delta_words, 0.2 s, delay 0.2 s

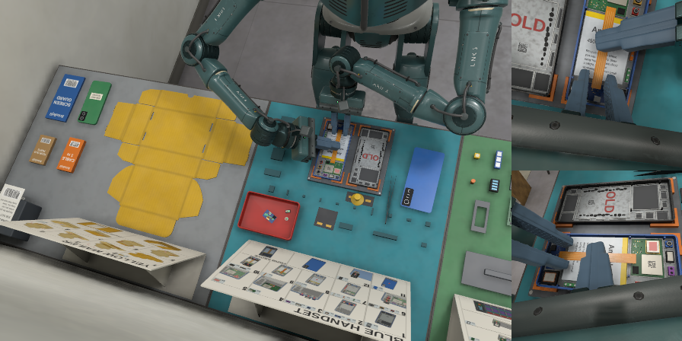R -21 1146 481, 82 57 -3, -3 -1 -100, 0. L -3 1149 527, -11 87 -47, -96 3 28, 20. Base. Camera 1178, -19 92 34, 98 20 0

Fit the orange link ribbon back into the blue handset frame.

R down 3 away 1 tipaway 0 L right 1 up 7 near 1 tipaway 0 B500500500
